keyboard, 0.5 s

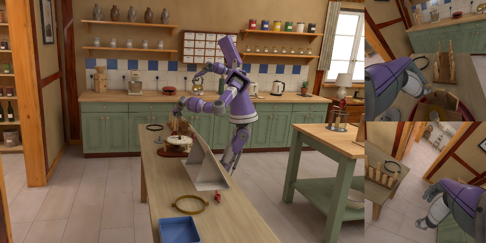R 180 406 2837, 0 100 0, -99 0 -10, 56, tips 15 11 125, 24 82 125, 6 82 125, -10 40 66. L 5 611 2231, 22 94 27, 69 5 -72, 0, tips 15 -39 124, 16 -57 125, 7 -45 63, -10 -44 55. Base. Camera 779, 1 27 96, 100 -5 0

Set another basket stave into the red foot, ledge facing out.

L> f6
